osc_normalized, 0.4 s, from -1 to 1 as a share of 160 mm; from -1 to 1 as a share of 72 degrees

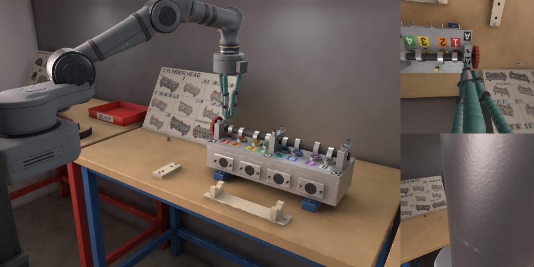R 665 -171 1013, -1 0 -100, -70 71 0, 18. Base. Camera -325 -783 1359, 76 56 -34, 59 -81 0

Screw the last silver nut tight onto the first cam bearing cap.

[0.087, 0.328, 0.080, 0.000, 0.000, 0.000, 0.39, 0.000, 0.000, 0.000]
